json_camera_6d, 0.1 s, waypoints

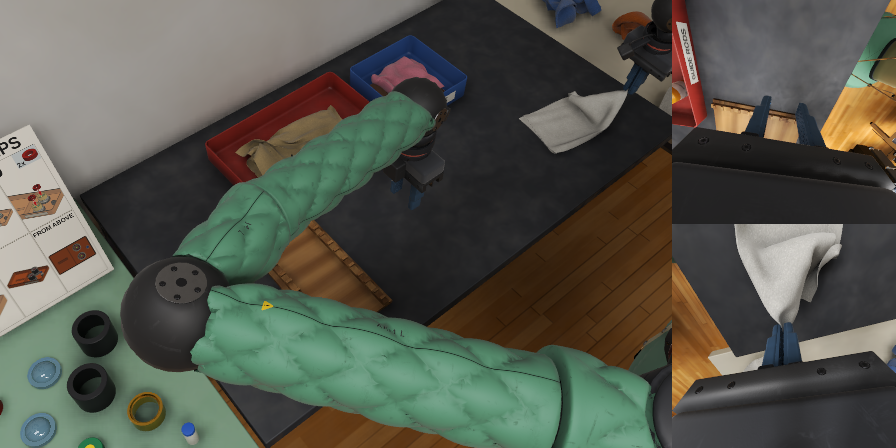R 635 -296 1484, -5 53 85, -62 -68 39, 3. L 120 -52 1199, 0 59 81, 62 63 -46, 36. Base. Camera 1091, 0 -59 -81
{"right": {"position": [0.635, -0.296, 1.484], "rotation": [-0.780, 0.509, -0.364, -0.624, -0.677, 0.390], "gripper": 0.003}, "left": {"position": [0.120, -0.052, 1.199], "rotation": [0.783, -0.504, 0.365, 0.623, 0.635, -0.458], "gripper": 0.036}, "base": [0.000, 0.000, 0.000]}

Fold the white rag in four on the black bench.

{"right": {"position": [0.642, -0.293, 1.482], "rotation": [-0.800, 0.484, -0.355, -0.597, -0.701, 0.390], "gripper": 0.003}, "left": {"position": [0.120, -0.052, 1.199], "rotation": [0.783, -0.504, 0.365, 0.622, 0.635, -0.458], "gripper": 0.036}, "base": [0.000, 0.001, 0.000]}
